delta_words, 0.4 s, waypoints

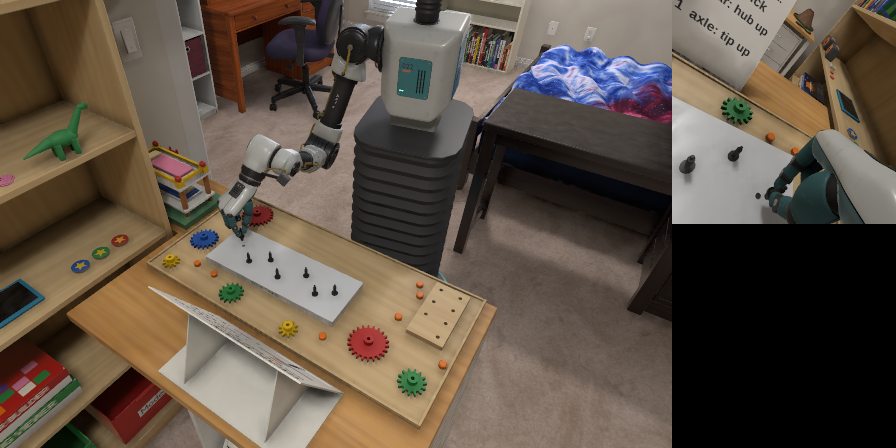R -248 807 913, -3 100 -2, -70 -4 -72, 0, tips 15 36 124, 17 53 126, 6 45 63, -10 43 56, -22 42 51. Base. Camera 886, 1 65 76, 100 -1 0

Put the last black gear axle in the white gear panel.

R right 4 down 8 near 5 tipaway 0t502512496i502489496m500500500r500500500l501499500 B500500500
